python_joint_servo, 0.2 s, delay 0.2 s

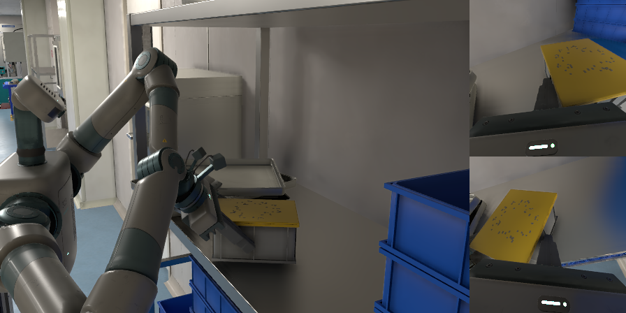R joints 76 67 -38 136 -98 92 69, 540 -313 60, 66 21 -72, 1 -96 -28, 0. L joints 139 -4 -120 121 46 -57 -46, 587 -166 50, 81 -37 -45, -37 -92 8, 0. Torso joints 817. Camera 359 -1184 479, 17 95 -25, 98 -17 0
right.servo_j([1.335, 1.174, -0.659, 2.368, -1.713, 1.600, 1.197])
right.gripper.move(0.000)
left.servo_j([2.427, -0.063, -2.102, 2.117, 0.800, -0.998, -0.809])
left.gripper.move(0.000)
torso.move(0.817)

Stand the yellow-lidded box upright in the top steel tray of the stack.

right.servo_j([1.355, 1.162, -0.634, 2.295, -1.641, 1.571, 1.075])
left.servo_j([2.489, -0.091, -2.071, 2.096, 0.905, -1.009, -0.801])
torso.move(0.818)
